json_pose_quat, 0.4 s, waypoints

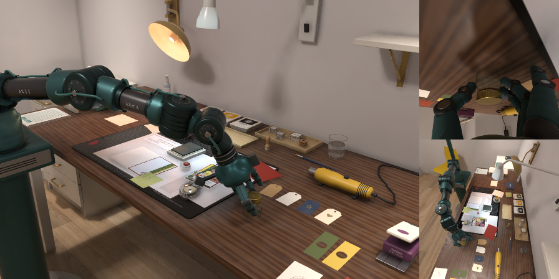R 367 -827 40, 33 -30 -90, 71 70 3, 45, tips 0 -35 144, 35 81 144, 12 30 147, -12 28 147, -35 81 144. Camera -349 -1378 607, 65 65 -39, 70 -71 0
{"arm": {"position": [0.367, -0.827, 0.040], "rotation": [0.216, 0.378, 0.897, -0.075], "gripper": 0.045, "thumb": [0.000, -0.035, 0.144], "index": [0.035, 0.081, 0.144], "middle": [0.012, 0.030, 0.147], "ring": [-0.012, 0.028, 0.147], "little": [-0.035, 0.081, 0.144]}}

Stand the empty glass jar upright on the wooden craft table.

{"arm": {"position": [0.367, -0.827, 0.058], "rotation": [0.222, 0.378, 0.896, -0.072], "gripper": 0.070, "thumb": [0.000, -0.047, 0.144], "index": [0.035, 0.094, 0.137], "middle": [0.012, 0.043, 0.147], "ring": [-0.012, 0.043, 0.147], "little": [-0.035, 0.095, 0.135]}}
